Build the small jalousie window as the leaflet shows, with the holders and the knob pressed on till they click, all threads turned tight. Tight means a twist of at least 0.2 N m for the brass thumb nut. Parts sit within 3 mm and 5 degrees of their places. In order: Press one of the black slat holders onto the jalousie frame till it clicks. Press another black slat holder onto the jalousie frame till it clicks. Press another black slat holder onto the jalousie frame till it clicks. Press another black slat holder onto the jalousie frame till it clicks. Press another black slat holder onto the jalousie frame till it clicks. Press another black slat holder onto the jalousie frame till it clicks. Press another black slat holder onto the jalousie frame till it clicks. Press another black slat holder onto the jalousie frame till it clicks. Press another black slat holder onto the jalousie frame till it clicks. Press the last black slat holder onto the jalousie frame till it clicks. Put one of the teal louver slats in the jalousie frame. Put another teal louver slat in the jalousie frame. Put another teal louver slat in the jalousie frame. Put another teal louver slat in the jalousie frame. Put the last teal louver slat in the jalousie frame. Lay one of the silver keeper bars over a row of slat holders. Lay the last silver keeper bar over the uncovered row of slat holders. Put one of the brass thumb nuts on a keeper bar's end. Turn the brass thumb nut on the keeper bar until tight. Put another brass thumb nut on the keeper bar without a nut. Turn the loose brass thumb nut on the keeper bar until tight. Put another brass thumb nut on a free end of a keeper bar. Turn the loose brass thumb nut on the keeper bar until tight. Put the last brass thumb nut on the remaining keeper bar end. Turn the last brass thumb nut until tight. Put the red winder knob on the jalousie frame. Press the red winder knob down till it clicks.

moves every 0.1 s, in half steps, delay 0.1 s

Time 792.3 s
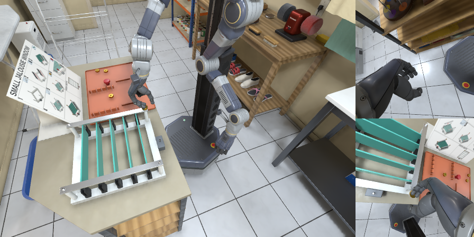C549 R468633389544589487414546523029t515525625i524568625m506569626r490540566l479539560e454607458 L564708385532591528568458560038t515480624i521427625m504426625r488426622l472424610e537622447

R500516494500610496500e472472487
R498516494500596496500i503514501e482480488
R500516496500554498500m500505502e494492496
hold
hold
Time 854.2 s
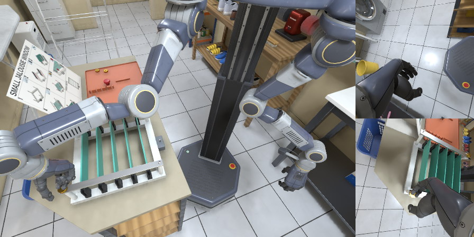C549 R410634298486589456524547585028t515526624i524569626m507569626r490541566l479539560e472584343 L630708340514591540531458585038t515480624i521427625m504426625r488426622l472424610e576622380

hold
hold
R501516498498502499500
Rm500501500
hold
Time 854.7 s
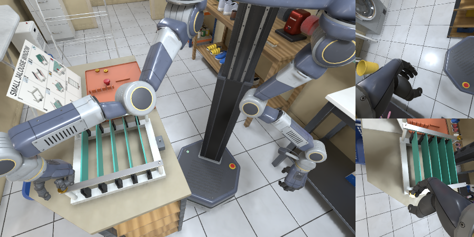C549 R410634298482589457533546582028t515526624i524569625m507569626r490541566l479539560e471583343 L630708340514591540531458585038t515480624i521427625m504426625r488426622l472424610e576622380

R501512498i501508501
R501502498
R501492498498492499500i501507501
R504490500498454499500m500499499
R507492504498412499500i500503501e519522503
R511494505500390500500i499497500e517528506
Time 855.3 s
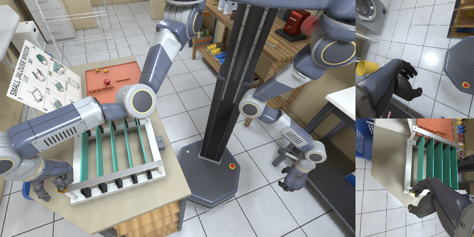C549 R411632297498588453504547588032t515526624i525575627m507569625r490541566l479539560e473585343 L629708339514591540531457585038t515480624i521427625m504426625r488426622l472424610e575622380

R511496505500386500500i499494499m500499500
R510498503500386500500i499494499
R507500504500386500500i500496499
R505500507500386500500
R506500510500388500500
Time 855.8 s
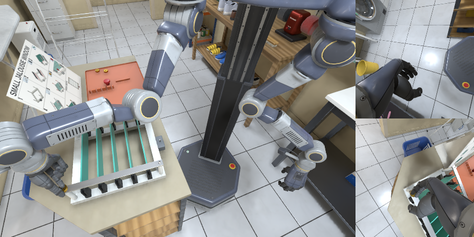C549 R414632299540588476424547545028t515525624i524569625m507568625r490541566l479539560e474593347 L629708339514591540531458585038t515480624i521427625m504426625r488426622l472424610e575622380

R503500511498388499500
R503500511500386500500
R502498510500386500500
R500498509500386500500
R497500510498388499500
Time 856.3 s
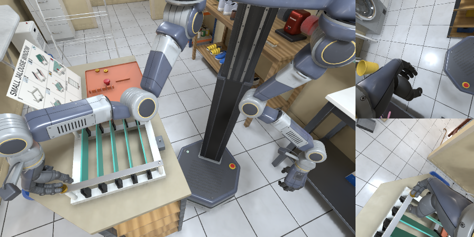C549 R415632303543588520420547464028t515525624i524569625m507568625r490541566l479539560e471595351 L629708339514591540531458585038t515480624i521427625m504426625r488426622l472424610e576622380

R498500508500388500500
R495498506500386500500
R493498505500386500500
R494498504498388499500
R495498502498388499500
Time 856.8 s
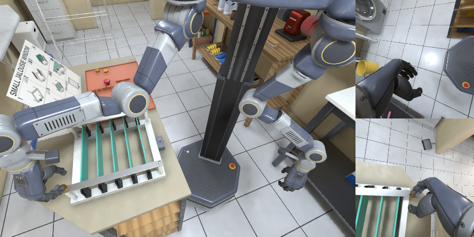C549 R411632305499588547503547412028t515525624i524569625m507568625r490541566l479539560e463591353 L629708339514591540531458585038t515480624i521427625m504426625r488426622l472424610e576622380

R496500500500386500500
R496500500500386500500
R496498498498388499500
R497498496498396499500
R498504499500434500500
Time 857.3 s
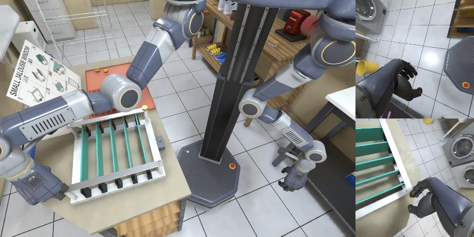C549 R408633303459588522578547458028t515525624i524569625m507568625r490541566l479539560e459585353 L629708339514591540531458585038t515480624i521427625m504426625r488426622l472424610e576622380

R500510500
R502512501500506500500
R503512504499524502500
R504512506499560502500
R504512509500594500500i500503501
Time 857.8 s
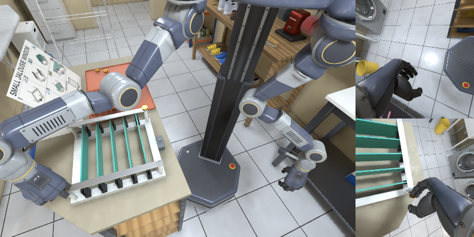C549 R409634303461588527572547449025t515525624i524565624m507566624r490541566l479539560e459586353 L630708340514591540531458585038t515480624i521427625m504426625r488426622l472424610e576622380

R504510509500610500500i500505501m500502501e520526501
R507510508500614500500m500503501
R508510506502614501500i500507502m499504502
R508508506503614499500i500508502
R509508505501614498500i501509502m500505503
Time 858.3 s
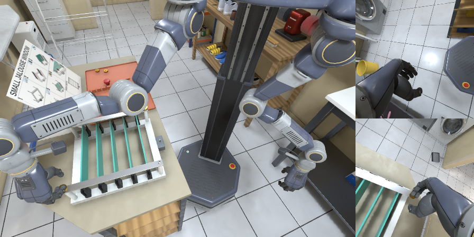C549 R411634305503589546493546412025t515526624i523565625m506567624r490541566l479539560e464592353 L629708339514591540531458585038t515480624i521427625m504426625r488426622l472424610e576622380

R510510503503614499500
R511510501503614499500i502509501m501505502
R510512498501614498500i502509502
R511512497501614498500i502509502
R510512494503614499500i502510502m500505502
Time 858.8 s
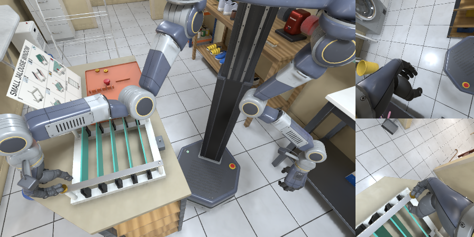C549 R414634303542589519420546462026t515526624i523566625m506568625r490541566l479539560e470596353 L629708340514591540531458585038t515480624i521427625m504426625r488426622l472424610e576622380

R508512493501614498500m500505502
R506512492501612498500
R504512493500612496500i502510501m501505502
R502514492499614497500i502510501
R499514493499614497500i502510501
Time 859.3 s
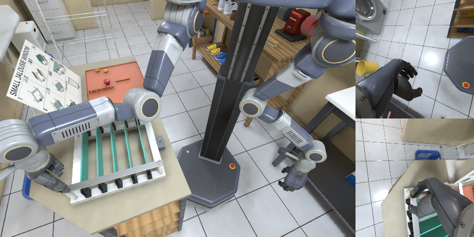C549 R414634300537589473427546551028t515526624i523568625m506569625r490541566l479539560e474594348 L629708340514591540531458585038t515480624i521427625m504426625r488426622l472424610e576622380

R499514493499612497500i502510502m501504502
R496514494499612497500
R496514495499614497500
R495516497499614497500
R494516499499606497500m500502501
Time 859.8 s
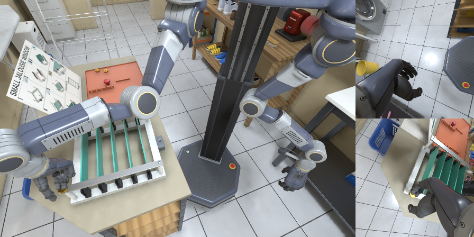C549 R411634298495588454508547588029t515526624i524569626m507570626r490541566l479539560e472585344 L630708340514591540531458585038t515480624i521427625m504426625r488426622l472424610e576622380

R497516501498566499500i501508501m500501501
R500516500498524499500
hold
Ri501508501
R501512498m500501500
R501502498
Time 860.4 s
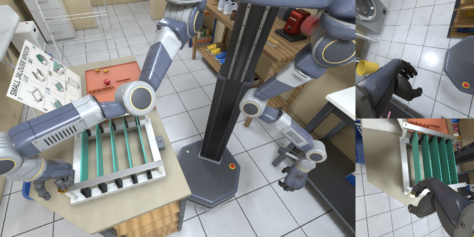C549 R410634298482589457533547582028t515526624i524569625m507569626r490541566l479539560e471583343 L630708340514591540531458585038t515480624i521427625m504426625r488426622l472424610e576622380

R503492499498494499500
R504490500500454500500i501506501m500499499
R508492502499412502500i500503501
R511494505497392501500i500499500e515532506
R511496505500386500500i499494499m500499500e513528509
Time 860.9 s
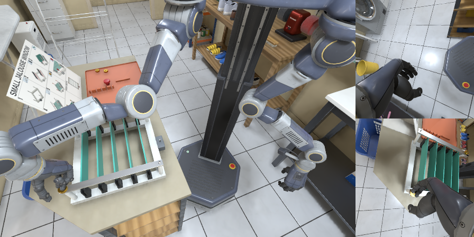C549 R411632297503588453495547588032t515526624i525576627m507569625r490541566l479539560e473588344 L629708339514591540531458585038t515480624i521427625m504426625r488426622l472424610e576622380

R509498505500386500500i499493499
R509500505500386500500
R505500507500386500500
R504500509500386500500
R503500511500386500500
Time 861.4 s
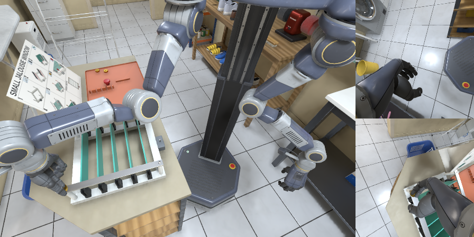C549 R415632299543588480420547537028t515525624i524569626m507568625r490541566l479539560e473594349 L629708339514591540531458585038t515480624i521427625m504426625r488426622l472424610e576622380

R503500511500386500500
R502498510500388500500
R500498509500388500500
R498500508500386500500
R498500508500386500500
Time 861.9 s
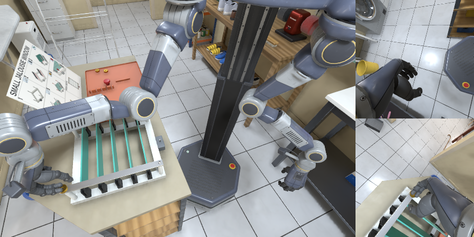C549 R414632303538588528429547448028t515525624i524569626m507568625r490541566l479539560e468595353 L629708339514591540531458585038t515480624i521427625m504426625r488426622l472424610e576622380

R496498507498388499500
R493498505498388499500
R494498504500386500500
R494498504500386500500
R496500500498388499500
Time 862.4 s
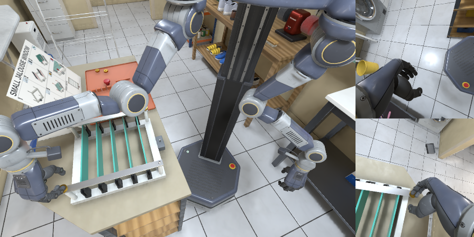C549 R411632305494588547512548413028t515525624i524569626m507568625r490541566l479539560e462590353 L629708339514591540531458585038t515480624i521427625m504426625r488426622l472424609e576622380

R494500499498388499500
R496498498500386500500
R497498496500394500500
R499504497500434500500
R502510501
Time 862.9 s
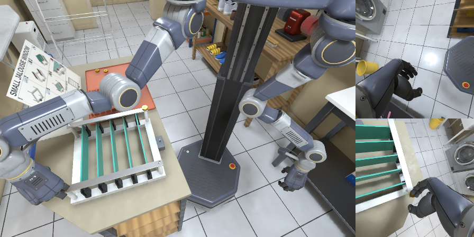C549 R408633303457588520580547463028t515525624i524569626m507568625r490541566l479539560e458584353 L629708339514591540531458585038t515480624i521427625m504426625r488426622l472424610e576622380

R503512504498506499500
R503514504498526499500
R502512505499562502500
R503510508501596503500
R504510509502612501500i500505501m500502501e520528501
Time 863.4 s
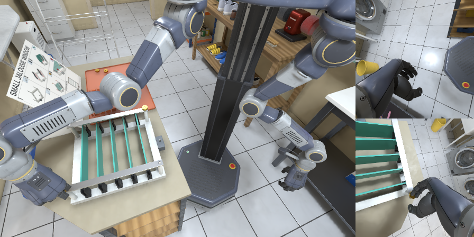C549 R409634303462589527572547449026t515525624i523565625m507567624r490541566l479539560e459585353 L630708340514591540531458585038t515480624i521427625m504426625r488426622l472424610e576622380

R504510509503616499500e522528500
R507510508500616500500i501506501m500503502e521532502
R510510507502616501500i501507501
R511510505503614499500i501508501m500504502
R512510504501614498500i501508501
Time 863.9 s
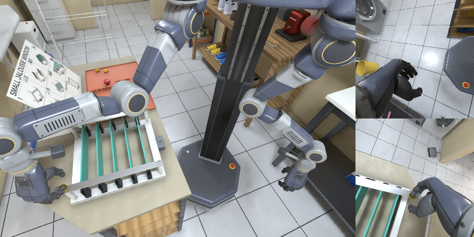C549 R412634304509589545482546413025t515526624i523565625m506567625r490541566l479539560e465594354 L629708339514591540531458585038t515480624i521427625m504426625r488426622l472424610e576622380

R511510501501616498500i501508502m500504502
R512510499503616499500i502508502
R511510497504616497500i502508502m500504502
R510512494502614496500i502509502m500504502
R507512495501614498500
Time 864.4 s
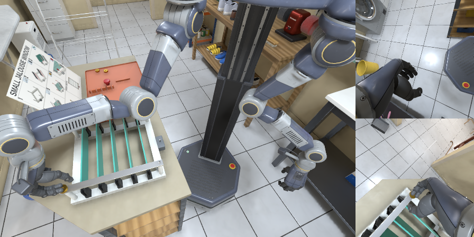C549 R414634303542589518418546465027t515526624i523567625m506568625r490541566l479539560e470596353 L629708340514591540531458585038t515480624i521427625m504426625r488426622l472424610e576622380

R506512492501616498500
R504512493501616498500
R502512492499614497500i502509501m501504501
R500514496499614497500m501503501
R500514496499614497500i502509501
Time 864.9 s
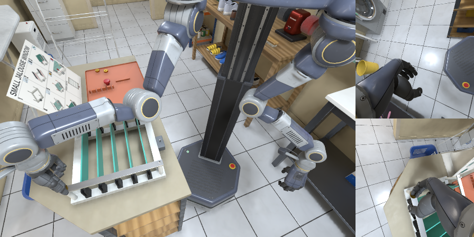C549 R414634299533589467436546561028t515526624i524568625m506569625r490541566l479539560e474593347 L629708340514591540531458585038t515480624i521427625m504426625r488426622l472424610e576622380

R497520496499612497500
R496526498499608497500
R496526498499606497500i502510502
R496526498499600497500m500504503
R499526497499564497500i502513502
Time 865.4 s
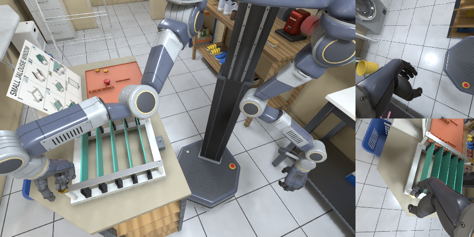C549 R410635298490588454517547587025t515526624i524565624m507567624r490541566l479539560e471584344 L630708340514591540531458585038t515480624i521427625m504426625r488426622l472424610e576622380

Rm499506504
Ri502515502
Ri502516503m499507504
R502522496t500504500i501505502m500501503
R502514496t500505500i501500501m500498501
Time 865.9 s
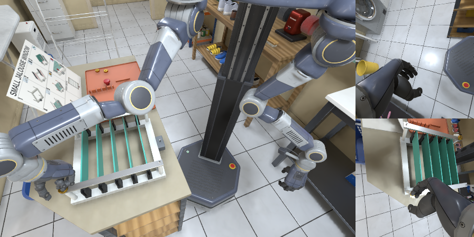C549 R410635298482589457533546582025t515526624i523565625m506566625r490541566l479539560e470583344 L630708340514591540531458585038t515480624i521427625m504426625r488426622l472424610e576622380

R504502497i501497500m500496500
R502490496t500504500i500497500m500495500
R501480498499496502500t500504500i500496500m500495500
R504482505504460500500t500504500i500496500
R508492506513422497500t500504499i500499500m500498499
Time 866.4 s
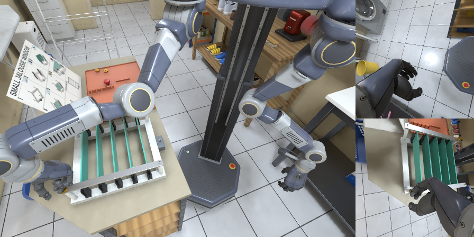C549 R410632297489589457522545587012t515533624i524560625m506560625r490541566l479539560e471583343 L629708339514591540531457585038t515480624i521427625m504426625r488426622l472424610e576622380

R508500506518406500500t502517494i498492497m499492496r500500498l500500498
R507502504519402503500t500505499i499498500m500497499r499500500l500499500e515518501
R507504504518402505500t501513496i499493498m500493498r500500498l500500498e525532504
R506504505516402508500t502517493i499491497m500492497r500500497l500500497
R505502507514400512500t499492503i501503501m500504502r500500501l500500501
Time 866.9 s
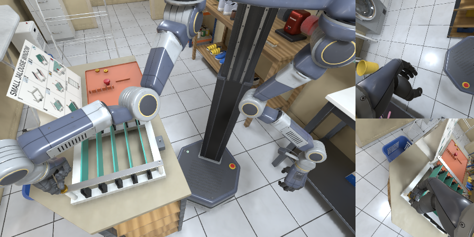C549 R413633299517595474449531580000t516544621i523555624m506554623r490540565l479539558e473587344 L629708339514591540531458585038t515480624i521427625m504426625r488426622l472424610e576622380

R504502506512400515500l500500502
R502502505509402518500r500500502l500500502
R502502505504402518500m500503501r500500501l500500501
R499502506502402517500
R497502505500402518500
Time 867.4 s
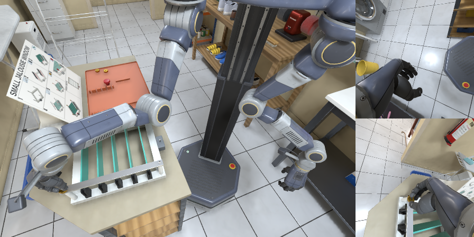C549 R413634301512599500401512497009t515535625i524559625m506559625r490540566l478539559e482608357 L629708339514591540531458585038t515480624i521427625m504426625r488426622l472424610e575622380

R498502504495402518500
R498502504494408517500
R499512502495442511500
R501524503
R502528501
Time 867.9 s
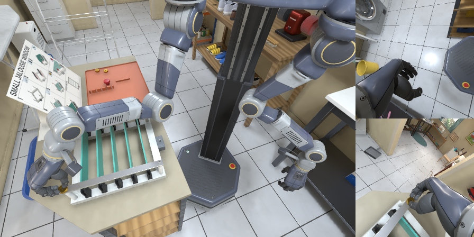C549 R411636301499600500421499439009t515535625i524559625m506558625r490540566l478539560e483616368 L629708340514591540531458585038t515480624i521427625m504426625r488426622l472424610e576622380

R503528504501506498500
R503532504502528496500
R503534504502554496500
R503534504503566495500t502500500m500501502
R503534504503568495500t504500500m500501502
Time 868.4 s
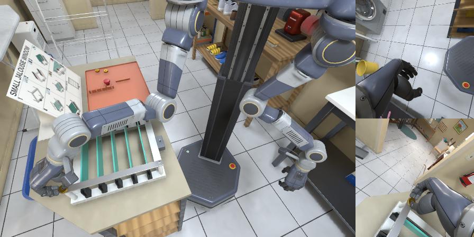C549 R411637301498600498406498467009t511535624i524559625m506559624r490540566l478539560e485615365 L630708340514591540531458585038t515480624i521427625m504426625r488426622l472424610e576622380

R504534506503570495500t506500500
R505534507503570495500t508501500m500501503
R505534507503570495500t509501500
R507534508503566495500t506505499i500499499m500500501
R507534508503544495500t505511497i499496498m499497499r500500497l501501498
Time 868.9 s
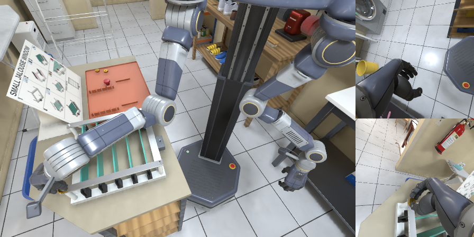C549 R411637300497600499404498527010t512534624i524558625m507560624r490540566l478539560e484606354 L630708340514591540531458585038t515480624i521427625m504426625r488426622l472424610e576622380

Rt505518494i498493497m499494498
Rt506524491i498490497m499490497r500500497l501500497
Rt507528488i498488496m499489496r500500497l500500498
R503530508m499488496
R503518508t505518492i499494497m499494498r500500499
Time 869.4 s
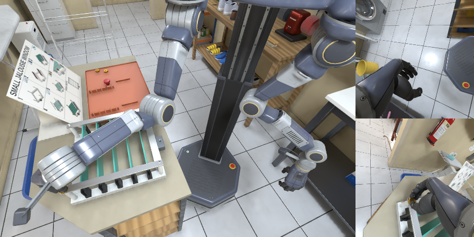C549 R411637300498600499406499534006t512537623i523557625m506559623r490540562l479540556e483605353 L630708340514591540531458585038t515480624i521427625m504426625r488426622l472424610e576622380

R503502508t504499499i500506500m500505501r500500502l500500502
R500482509t503484501i500513500m501520504r500499503l500499503
R498460508t503481502i500514501r500500502
R502438505t501483502i500511501r500500502l500500502
R504428505t500493501m500504501
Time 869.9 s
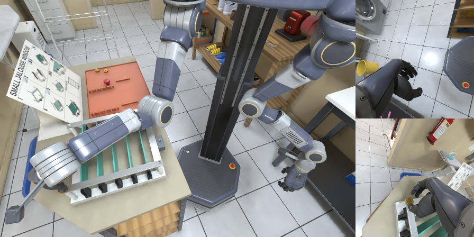C549 R411630301500600500406500534034t515523624i524572626m507571625r490540564l478539559e483603351 L629708339514591540531458585038t515480624i521427625m504426625r488426622l472424610e575622380

R504432502i499501500r500500502
R500442500
R500466500i500499500
hold
hold
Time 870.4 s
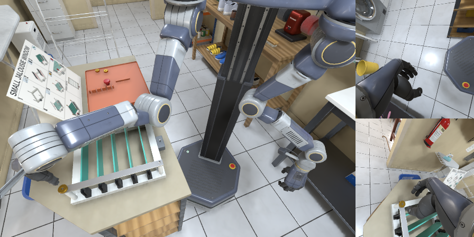C549 R411618301500600500406500535037t515521624i524572626m507573625r490540566l478539560e481599348 L629708339514591540531458585038t515480624i521427625m504426625r488426622l472424610e575622380

R503498504
hold
B498498496
B494492483
B487485465
B481479450
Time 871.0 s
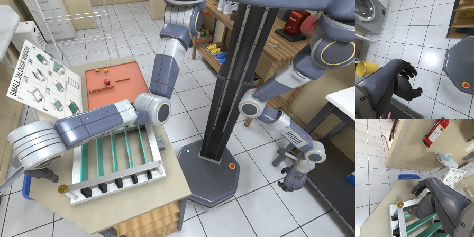C549 R408618308499600501407499538037t515521624i524572626m507573625r490540566l478539560e477599356 L626708339515590540534457584038t515480624i521427625m504426625r488426622l472424610e572622383

B476475440
B475473437
B476474439
B480478448
B485484462
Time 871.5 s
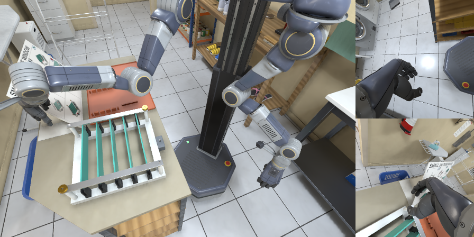C549 R381618364500600500418500558036t515521624i524572626m507573625r490540566l478539560e460599393 L602707344524591535552458574038t515480624i521427625m504426625r488426622l472424610e560622398

B492491479
hold
hold
hold
hold
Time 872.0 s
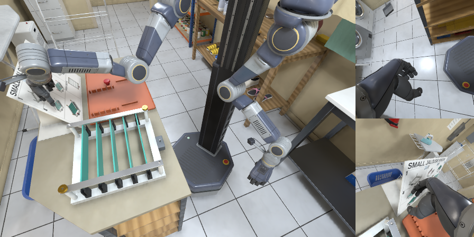C549 R378618376500600500421500562036t515521624i524572626m506573625r490540566l478539560e459599399 L597708345526591534556457571038t515480624i521427625m504426625r488426622l472424610e558622401

hold
hold
hold
hold
hold
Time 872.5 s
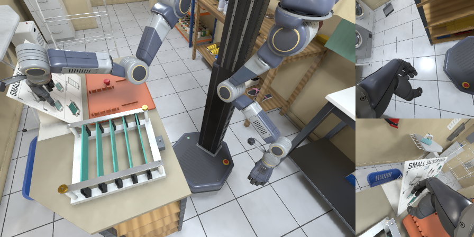C549 R377618376500600500421500562036t515521624i524572626m506573625r490540566l478539560e459599399 L596708346526591534556458571038t515480624i521427625m504426625r488426622l472424610e558622401

hold
R505506531
R508516564
R509526593500502500500
R510530611
